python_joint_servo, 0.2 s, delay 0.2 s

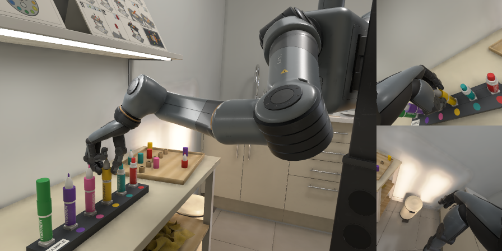R joints 48 147 -79 130 -48 22 158, 379 -425 282, 0 -1 -100, 100 -1 0, 96, tips 17 -13 122, 29 106 123, 6 107 125, -18 107 121. L joints -38 49 14 131 21 -68 55, 370 493 118, -2 0 -100, -79 -62 1, 17, tips 17 -30 123, 25 -64 124, 6 -63 123, -13 -40 62. Torso joints 684. Base. Camera -230 814 358, 69 -70 -18, -71 -71 4
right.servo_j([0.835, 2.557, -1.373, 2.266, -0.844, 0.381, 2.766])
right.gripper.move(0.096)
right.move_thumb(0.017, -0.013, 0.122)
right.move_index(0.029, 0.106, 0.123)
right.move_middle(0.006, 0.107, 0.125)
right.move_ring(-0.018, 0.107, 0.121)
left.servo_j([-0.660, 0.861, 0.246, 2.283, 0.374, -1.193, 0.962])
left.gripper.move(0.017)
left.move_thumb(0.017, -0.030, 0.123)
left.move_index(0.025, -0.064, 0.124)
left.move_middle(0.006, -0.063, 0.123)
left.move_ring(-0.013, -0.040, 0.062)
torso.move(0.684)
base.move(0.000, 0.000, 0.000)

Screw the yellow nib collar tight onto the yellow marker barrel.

right.servo_j([0.832, 2.557, -1.369, 2.266, -0.845, 0.381, 2.769])
left.servo_j([-0.882, 1.138, 0.469, 2.175, 1.194, -0.740, -0.010])
left.gripper.move(0.002)
left.move_thumb(0.018, -0.045, 0.119)
left.move_index(0.024, -0.057, 0.122)
left.move_middle(0.006, -0.055, 0.121)
left.move_ring(-0.013, -0.041, 0.057)
